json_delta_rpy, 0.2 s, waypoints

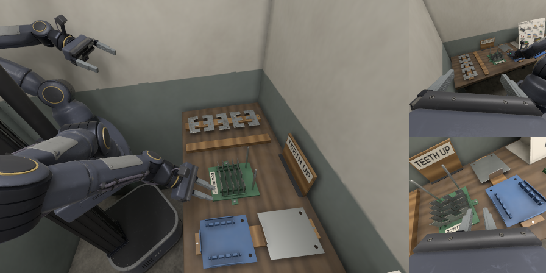R 276 -500 939, 53 -55 -65, -80 -58 -16, 24. L 262 60 1241, 53 -73 -42, -84 -52 -14, 110. Base. Camera 95 -754 1508, 42 57 -70, 75 -66 -8

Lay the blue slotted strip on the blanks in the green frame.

{"right": {"position": {"x": -33.4, "y": -16.7, "z": 1.4}, "rotation": {"roll": 11.3, "pitch": 6.6, "yaw": -19.4}}, "left": {"position": {"x": 0.1, "y": 0.2, "z": 0.1}}, "base": {"forward": 0.0, "left": -0.1, "turn_left": 0.0}}
